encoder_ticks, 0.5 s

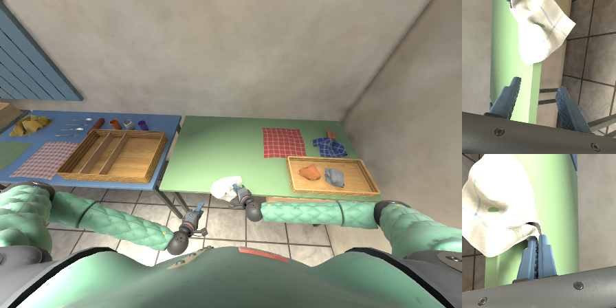R joints 31 42 -93 117 -40 -54 1, 526 -21 853, 80 42 -42, 38 19 91, 2. L joints 45 51 -124 125 -49 -72 21, 404 156 845, 83 -31 -47, -44 15 -88, 50. Torso joints 916. Base. Head 0 52. Camera 135 1 1667, 61 0 -79, 0 -100 0
2398,2530,993,3376,1592,1436,2058,2,2560,2631,642,3475,1493,1225,2286,50,916,0,0,2048,2049,2640

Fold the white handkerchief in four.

2413,2510,1022,3392,1757,1324,2007,0,2560,2631,642,3475,1493,1225,2286,50,916,0,0,2048,2050,2640
